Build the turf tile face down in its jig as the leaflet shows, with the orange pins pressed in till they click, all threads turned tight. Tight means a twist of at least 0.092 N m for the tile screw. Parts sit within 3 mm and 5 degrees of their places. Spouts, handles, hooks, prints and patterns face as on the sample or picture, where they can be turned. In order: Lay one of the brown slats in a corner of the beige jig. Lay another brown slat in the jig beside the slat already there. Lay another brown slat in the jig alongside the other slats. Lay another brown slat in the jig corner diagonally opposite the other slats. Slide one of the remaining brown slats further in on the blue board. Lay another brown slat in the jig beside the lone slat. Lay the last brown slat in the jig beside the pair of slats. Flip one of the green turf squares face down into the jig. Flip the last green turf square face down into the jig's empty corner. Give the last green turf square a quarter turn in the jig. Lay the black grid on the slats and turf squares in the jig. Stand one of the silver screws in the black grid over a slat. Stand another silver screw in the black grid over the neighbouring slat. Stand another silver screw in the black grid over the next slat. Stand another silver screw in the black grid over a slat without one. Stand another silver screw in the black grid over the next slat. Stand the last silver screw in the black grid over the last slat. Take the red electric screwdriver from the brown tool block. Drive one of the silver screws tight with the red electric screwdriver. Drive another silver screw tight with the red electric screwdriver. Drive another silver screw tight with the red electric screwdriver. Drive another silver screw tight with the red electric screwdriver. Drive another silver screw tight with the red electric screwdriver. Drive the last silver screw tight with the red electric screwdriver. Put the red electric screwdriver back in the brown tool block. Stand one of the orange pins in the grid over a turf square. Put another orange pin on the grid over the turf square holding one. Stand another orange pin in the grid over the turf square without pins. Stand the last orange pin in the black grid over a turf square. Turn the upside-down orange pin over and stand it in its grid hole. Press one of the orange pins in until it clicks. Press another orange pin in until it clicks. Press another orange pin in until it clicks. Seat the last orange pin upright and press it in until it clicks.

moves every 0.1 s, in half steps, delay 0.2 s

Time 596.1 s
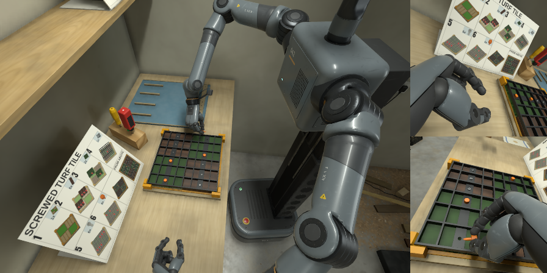C551 R498696421536593495463509408000t516536623i524557624m506545563r486543556e522581492 L476680288512540591598482495011t517473623i525435625m506456575r487460567e561612276

R505496567512514532500
R503496571513514530500e508452491
R504496574513514530500t504510497e528482528
R506498573513514530500e541498549
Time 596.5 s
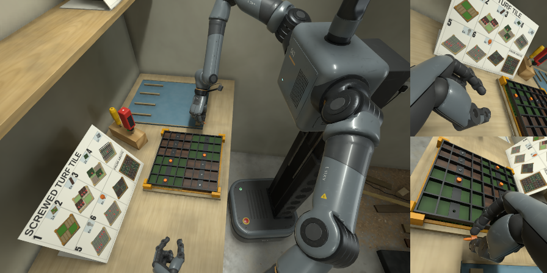C551 R498695436513599499451506413000t516536623i524557624m506545563r486543556e523564489 L476680288512540591598482495011t517473623i525435625m506456575r487460567e562612276

R505498575513514530500e550508557
R506500573514514529500e559514562
R504498569513514530500e560518556
R503498566513514530500e561520551
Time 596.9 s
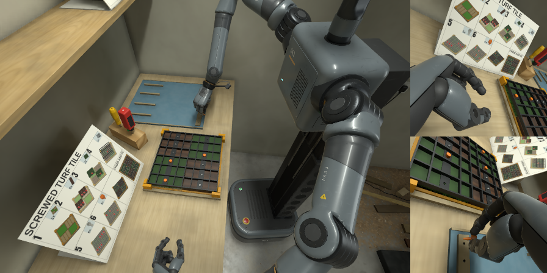C551 R498694453491599508441501419000t517536623i524557624m506545563r486543556e532563498 L476680288512540591598482495011t517473623i525435625m506456575r487460567e561612276

R504498565511512529500e568526551
R505500567510512531500e573530549
R505502572512514532500e573536542
R504500574512516532500e563534532
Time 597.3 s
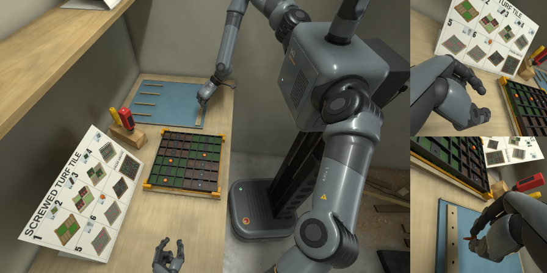C551 R498693467470594519434494425000t517536623i524557624m506545563r486543556e546567510 L476680288512540591598482495011t517473623i525435625m506456575r487460567e561612276

R503498571513514530500e545526522
R502498568513514530500e529524514
R502500568510514531500e517526510
R503504566510514531500e514534508
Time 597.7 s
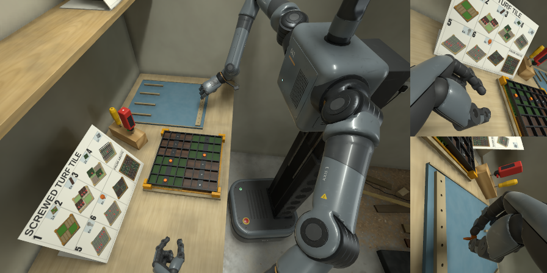C551 R499693483452582530429484431000t517536623i524557624m506545563r486543556e559574517 L476679289512540591598482495011t517473623i525435625m506456575r487460567e562612276

R502514561511512529500
R502526549509510524500
R500530528
R501530510502502504500
